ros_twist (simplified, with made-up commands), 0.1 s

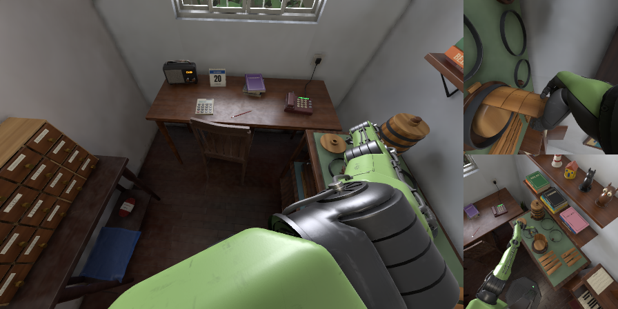R 105 -698 976, -71 39 -59, -49 -87 1, 34, tips 15 13 124, 15 80 125, 6 43 74, -10 40 66. Base. Camera 114 -29 1589, 50 -22 -84, -41 -91 0

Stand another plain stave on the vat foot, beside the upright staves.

twist: {linear: {x: 0.048, y: -0.017, z: 0.044}, angular: {x: -0.02, y: -0.05, z: 0.01}}
gripper: {position: 0.034}
thumb: {thumb_x: 0.000, thumb_y: 0.000, thumb_z: 0.000}
index: {index_x: 0.000, index_y: 0.000, index_z: 0.000}
middle: {middle_x: 0.000, middle_y: 0.000, middle_z: 0.000}
ring: {ring_x: 0.000, ring_y: 0.000, ring_z: 0.000}
cmd_vel: {linear: {x: 0.000, y: 0.000}, angular: {z: 0.00}}
